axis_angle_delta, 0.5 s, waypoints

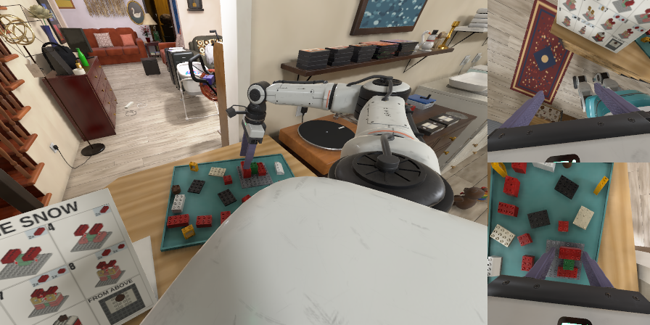R 377 -546 91, 14 11 -98, 64 -77 1, 68. L 269 258 382, 0 0 -100, 0 -100 0, 128. Base. Head -60 40. Camera 112 -74 533, 38 -66 -65, -87 -50 0

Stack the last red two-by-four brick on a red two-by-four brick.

right position: 3.1 11.8 -0.2; rotation: -0.04 0.13 -0.99 33.8; gripper: 7.1
left position: 0.0 0.0 0.0
base: 0.0 0.0 0.0
head: 0.1 0.0
